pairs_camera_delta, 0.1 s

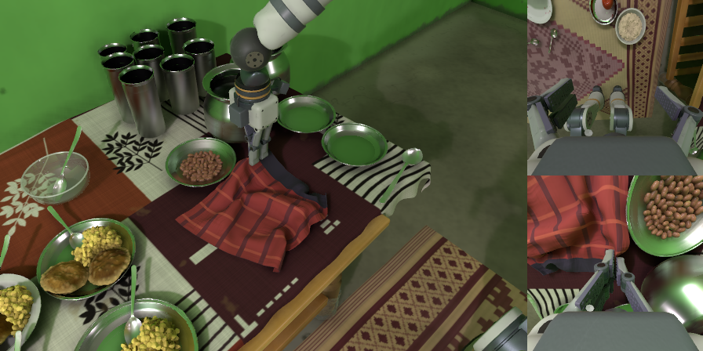R -16 -47 816, 2 69 73, -69 -51 51, 2. L 222 275 398, 2 69 72, -60 -57 56, 120. Camera 612, -2 -69 -72

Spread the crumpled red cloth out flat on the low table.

R: position x=+8 y=+17 z=+10 rotation rx=-0.7 ry=+0.0 rz=+0.0 grip=-2 | L: position x=+0 y=+0 z=+0
